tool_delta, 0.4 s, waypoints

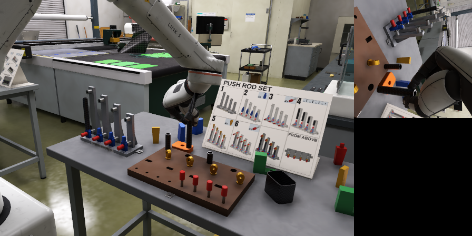R 47 325 894, 36 76 54, -83 0 55, 6, tips 21 45 177, 23 81 178, 10 64 89, -14 61 80, -31 59 72. Base. Camera 462, 1 33 94, 100 -2 0

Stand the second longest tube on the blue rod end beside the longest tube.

R525524449500500500494t503514497i502488495m500499500r500500500l501500500 B500500500
